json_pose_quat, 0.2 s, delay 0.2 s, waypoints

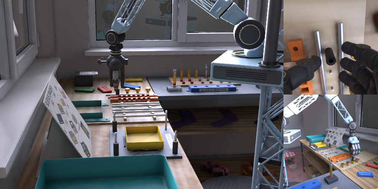R 758 -20 86, 4 -11 -99, 38 -92 12, 33, tips 0 -29 176, 30 27 178, 0 27 178, -30 27 178. Base. Camera -197 1828 627, 38 -88 -28, -92 -40 0
{"arm": {"position": [0.758, -0.020, 0.086], "rotation": [0.056, 0.980, 0.192, 0.012], "gripper": 0.033, "thumb": [0.000, -0.029, 0.176], "index": [0.030, 0.027, 0.178], "middle": [0.000, 0.027, 0.178], "ring": [-0.030, 0.027, 0.178]}, "base": [0.000, 0.000, 0.000]}

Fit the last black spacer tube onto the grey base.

{"arm": {"position": [0.755, -0.025, 0.060], "index": [0.030, 0.025, 0.178]}, "base": [0.000, 0.000, 0.001]}
